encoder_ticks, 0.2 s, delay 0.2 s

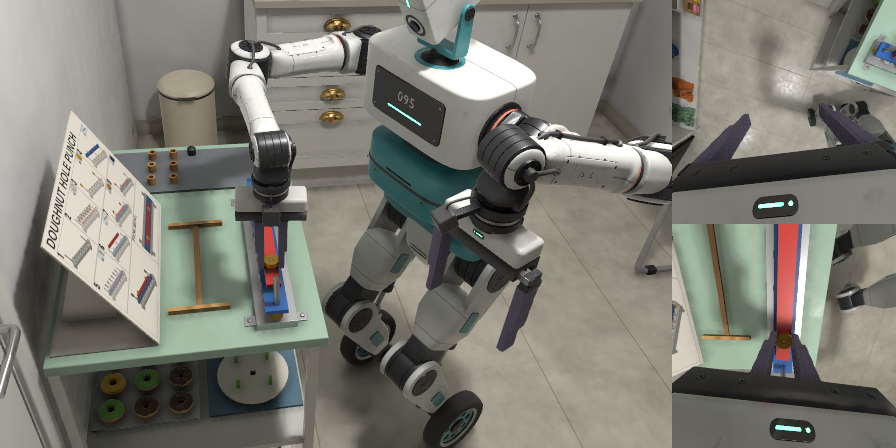R joints 97 6 -95 76 -82 88 -168, 483 20 91, 0 0 -100, -84 55 0, 27. L joints 148 60 -130 80 114 -107 14, 430 449 300, 0 0 -100, 0 -100 0, 128. Torso joints 298. Base. Camera 998 816 972, -50 -59 -64, -79 61 6
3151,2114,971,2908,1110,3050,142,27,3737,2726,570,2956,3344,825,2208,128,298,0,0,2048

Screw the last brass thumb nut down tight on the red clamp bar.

3166,2113,949,2907,1131,3034,471,18,3737,2725,570,2956,3344,826,2208,128,298,0,0,2048
